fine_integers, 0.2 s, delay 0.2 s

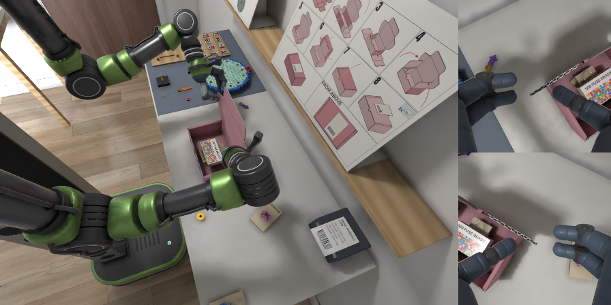R 526 -144 162, 47 32 -82, 58 -81 2, 40, tips 0 -29 130, 12 28 131, -12 28 131. L 524 147 162, 49 -32 -81, -58 -82 -3, 39, tips 0 29 130, 12 -28 131, -12 -27 131. Base. Camera 346 -415 723, 20 49 -85, 95 -32 3
52601,-14397,16167,-27140,-8786,-8585,3997,0,-2894,12956,1151,2845,13073,-1152,2780,13085,52424,14710,16159,27094,-8728,8799,3934,0,2889,12972,1152,-2770,13079,-1151,-2740,13084,0,0,0

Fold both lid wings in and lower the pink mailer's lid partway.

52786,-12181,16269,-26804,-9279,-8690,3957,0,-2955,12992,1152,2761,12994,-1151,2742,13055,52528,12950,16236,27042,-8881,8792,3914,0,2866,12995,1152,-2746,13019,-1151,-2816,13124,-4,6,1
